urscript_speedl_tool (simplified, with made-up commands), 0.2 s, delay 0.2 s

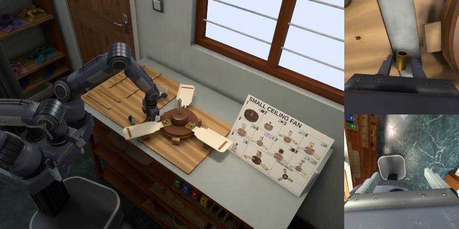R -345 801 602, 0 100 0, -39 0 -92, 110. L -132 1181 1199, -9 99 15, 51 17 -85, 43. Base. Camera 1201, -1 69 72, 100 1 0

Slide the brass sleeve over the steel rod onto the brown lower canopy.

right: speedl(in_tool([0.000, 0.000, 0.000, 0.00, 0.00, 0.00]), a=5)
right: rq_move(0)
left: speedl(in_tool([-0.001, 0.002, 0.004, 0.00, 0.00, 0.00]), a=5)
left: rq_move(254)
set_base([0.000, 0.000, 0.00])
